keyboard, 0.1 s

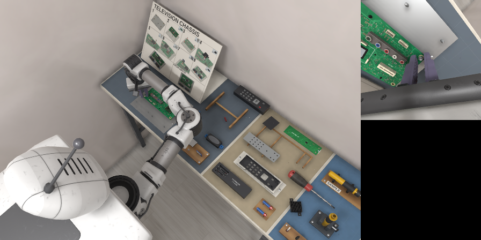R -298 1252 848, 0 100 0, -98 0 -18, 14. Base. Camera 1282, -9 87 49, 99 10 0

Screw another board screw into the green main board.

> q4 x14
